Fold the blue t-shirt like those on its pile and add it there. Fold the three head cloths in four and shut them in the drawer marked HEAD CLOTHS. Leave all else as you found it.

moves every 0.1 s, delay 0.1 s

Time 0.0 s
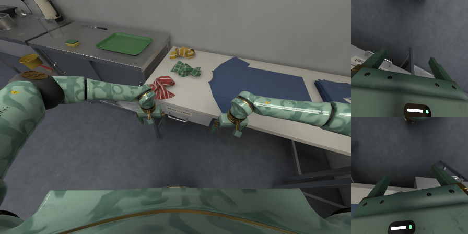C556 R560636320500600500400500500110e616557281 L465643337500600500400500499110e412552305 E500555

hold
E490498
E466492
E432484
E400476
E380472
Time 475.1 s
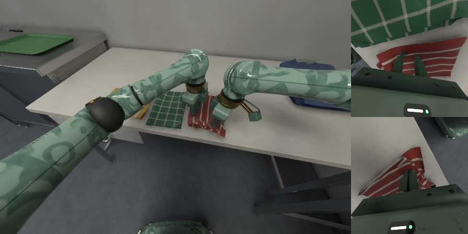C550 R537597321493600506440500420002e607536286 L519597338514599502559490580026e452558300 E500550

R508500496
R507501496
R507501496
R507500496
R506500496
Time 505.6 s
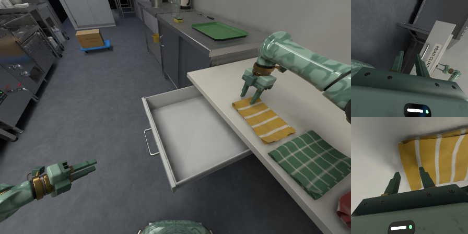C550 R583594355503600493533493406050e602543290 L414625290557554562537416540032e358534226 E500550

hold
R500503500
R500508499
R500511499
R500509499
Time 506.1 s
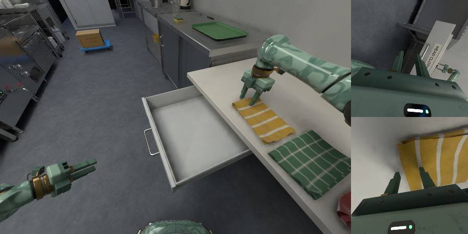C550 R583597355503600493533493406050e602545290 L414625290557554562537416540032e358534226 E500550

R500506500
R500505499
hold
hold
hold
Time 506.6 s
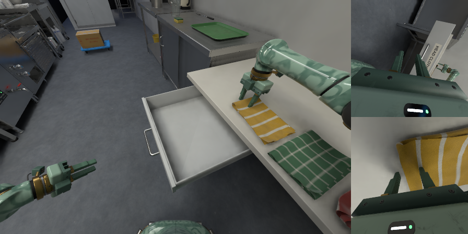C550 R583598355503600494533494406050e603546290 L414625291557554562537416540032e359534226 E500550

R500504499
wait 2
R500503499499500500492
hold
R501503499499500500492
hold
R500503500500500500492
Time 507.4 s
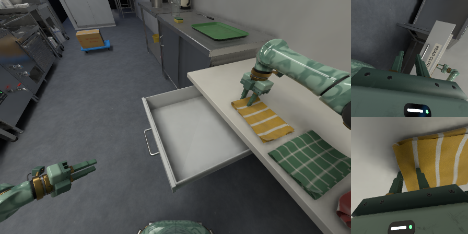C550 R583598355503600494533493406034e602546290 L414625291557554562537416540032e359534226 E500550

hold
R500503500500500500492
hold
R500504499500500500492
hold
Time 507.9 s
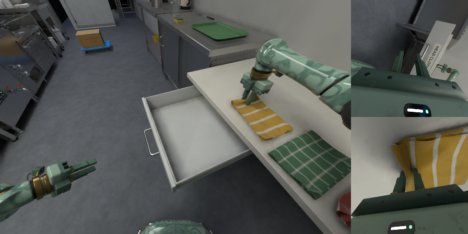C550 R583598355503600494533493406015e602546290 L414625291557554562537416540032e359534226 E500550

R501503499500500500494
hold
R501504499
hold
R501504499499500500494
R501503499
hold
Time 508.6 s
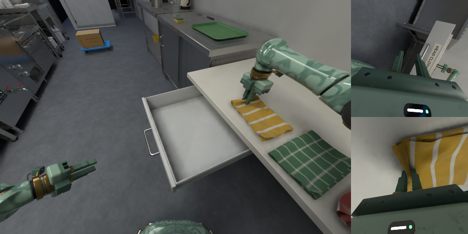C550 R583598355503600493533493406012e602546290 L414625291557554562537416540032e359534226 E500550

hold
R501504499
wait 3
R501497499501500501500
R501490498
R502480497502500501500
R502472497503499501500
